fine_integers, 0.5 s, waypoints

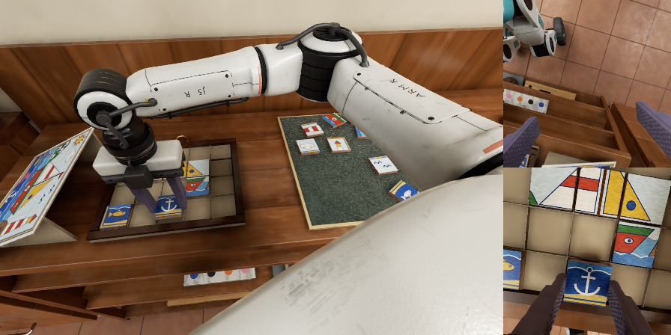R 439 1 48, -1 0 -100, -38 -92 0, 55. L 280 360 283, 0 0 -100, 0 100 0, 128. Base. Head -30 50. Camera 137 -38 462, 56 -32 -77, -50 -87 0
43851,98,4825,30805,-6106,-106,5499,27973,35978,28330,-27,31407,-14,12800,0,0,0,-5217,8715

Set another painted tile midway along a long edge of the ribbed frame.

43836,341,4392,30864,-6159,-81,4526,27950,35928,28356,-23,31407,-20,12800,3,-8,0,-5192,8697
